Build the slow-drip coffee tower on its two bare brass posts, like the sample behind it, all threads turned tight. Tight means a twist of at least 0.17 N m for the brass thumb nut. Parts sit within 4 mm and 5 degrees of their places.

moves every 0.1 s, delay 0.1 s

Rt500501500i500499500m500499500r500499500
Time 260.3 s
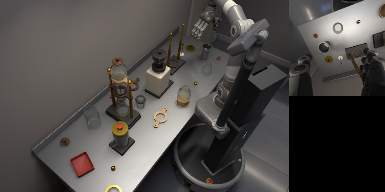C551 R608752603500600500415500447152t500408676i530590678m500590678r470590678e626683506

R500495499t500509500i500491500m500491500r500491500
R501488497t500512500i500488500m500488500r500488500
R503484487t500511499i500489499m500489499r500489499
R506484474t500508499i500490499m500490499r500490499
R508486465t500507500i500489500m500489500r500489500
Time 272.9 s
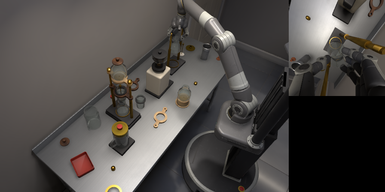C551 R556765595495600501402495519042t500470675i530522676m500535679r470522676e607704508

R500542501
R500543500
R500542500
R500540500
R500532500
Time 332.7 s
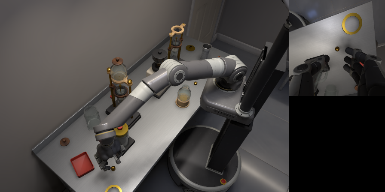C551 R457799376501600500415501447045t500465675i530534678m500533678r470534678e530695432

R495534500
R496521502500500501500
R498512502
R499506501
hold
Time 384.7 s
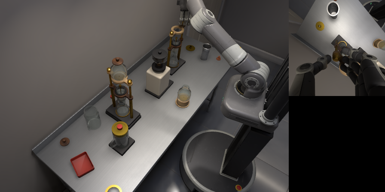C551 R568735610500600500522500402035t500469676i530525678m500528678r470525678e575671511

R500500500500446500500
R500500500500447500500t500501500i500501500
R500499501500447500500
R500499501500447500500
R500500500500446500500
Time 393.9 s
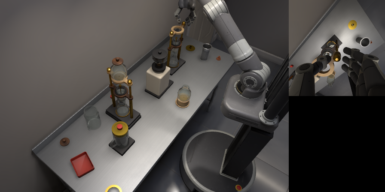C551 R568735610500600500595500530034t500470676i530527678m500527678r470527678e588659514

R500500500500447500500
R499500500500446501500
R500500500500446500500
R500499500500447500500
R499500500500446500500
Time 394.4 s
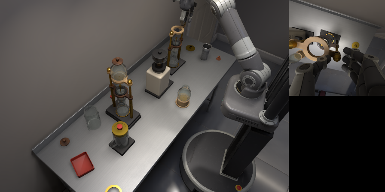C551 R568735610500600500522500598034t500470676i530527678m500527678r470527678e596655516

R500500500500446500500
R500500500499448500500
R500500500499449500500
R500500500500449500500e508498503
R500500499500449500500
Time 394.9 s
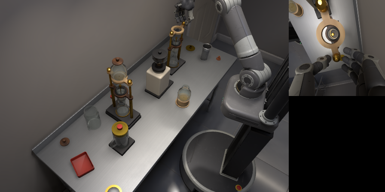C551 R568735610501600500428500570034t500470676i530527678m500527678r470527678e602653519

R500499499500449500500
R501500500500449500500
R500500500499450500500
R500500500499449500500
R500500500500449500500
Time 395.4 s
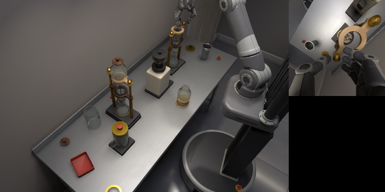C551 R567735610501600500402500478034t500470676i530527678m500527678r470527678e607652521

R500500499500449501500
R500500499500449501500
R500500500500450500500
R500500500500467500500
R500500500500488500500
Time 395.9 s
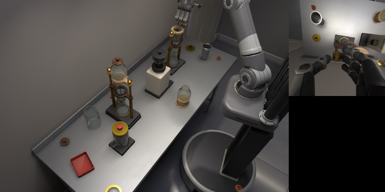C551 R568735610500600500454500411034t500470676i530527678m500527678r470527678e612652523

hold
hold
hold
R500501500t500505500i500495500m500494500r500495500
R500502500
Rt500505500i500495500m500494500r500495500
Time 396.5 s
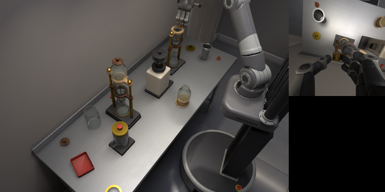C551 R567736610500600500456500410027t500473676i530524678m500524678r470524678e612652523

Rt500505500i500495500m500494500r500495500
R501500501t500505500i500495500r500495500
Rt500503499i500499500m500498499r500499500
R501500501t500508497i500498499m500495498r500498499
R501500501500504500500t500513495i500496498m500492497r500496498
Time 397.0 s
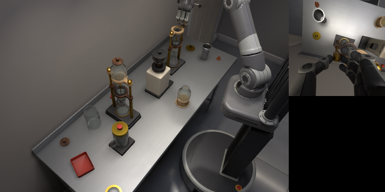C551 R568736610500600500456500410021t500477676i530520678m500521679r470520678e612652523

R501500500500522500500m500491497
R501500500500541500500i500496498m500490496r500496498
R500500499500550499500t500512496i500496499m500486496r500496499
R500500498500551499500
R500500498500551500500
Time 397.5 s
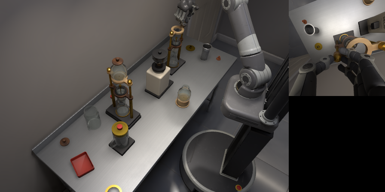C551 R568736610500600500407500463019t500480675i530514676m500522679r470514676e609652522

R500500498500551500500t500510496
R500500499500551500500t500509497m500488497
R499500499500551499500t500508497i500501501m500489497r500501501
R499500499500551499500t500507498
R499500499500551500500
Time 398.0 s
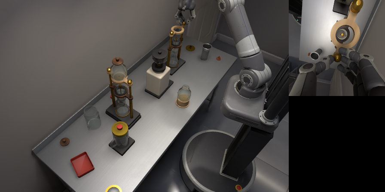C551 R568736610500600500418501557020t500479675i530514676m500522679r470514676e603653519

R499500499500552500500t500506498i500501500m500490497r500501500e486503493
R499501499500551499500t500505498i500502500r500501500
R499500499500552499500t500504499i500502501m500491498r500502501
R499500499500553500500
R499501500500553500500m500489497
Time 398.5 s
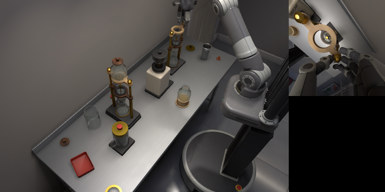C551 R568736610500600500505500600020t500479676i530516677m500522679r470515677e596655516

R499501500500553500500m500491497
R499501500500554500500t500504499r500501500
R499501500500554499500t500503499i500501500
R499500500500554499500m500492498
R499501500500553500500r500501500
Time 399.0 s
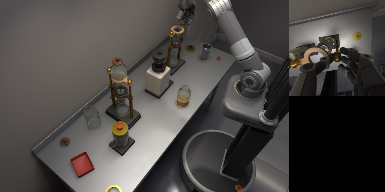C551 R567736610500600500589500546020t500478676i530517677m500522679r470516677e589659514

R500501500500554500500
R500501501500554500500
R499500501500554499500m500491497
R500501500500553499500t500504499r500499500e483515497
R500501501501553500500m500490497
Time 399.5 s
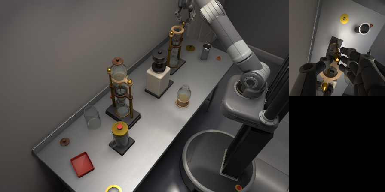C551 R567736610500600499584499446020t500478676i530517677m500522679r470517677e581665513

R500500501501554500500t500505498i500499500
R501501500500554500500m500492498
R501501501500553500500
R501500501500554500500
R501501500500554500500t500504499m500491497
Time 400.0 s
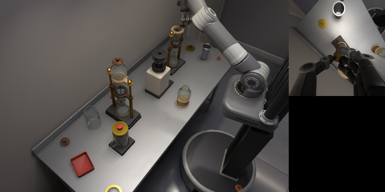C551 R568736610500600500496500400020t500478676i530516677m500522679r470516677e573674512

R501501500500543500500
R501500500500521500500
hold
hold
hold
Ri500501500r500501500
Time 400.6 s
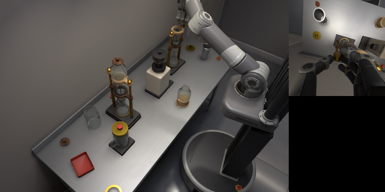C551 R568736610500600500457500410020t500478676i530517677m500522679r470516677e571678512

Rt500504499
hold
R501501500
Rm500490497r500499500
Rt500505498i500499500
hold
Rt500503499m500495498
Rt500500501i500501500m500499500r500501500
R501500500t500498500i500502500m500501500r500502500
R500498499t500497500i500504500m500502500r500504500
R500497498500490500500t500496500i500505500m500504500r500505500
R500498499500470500500t500493499i500508500m500506499r500508500
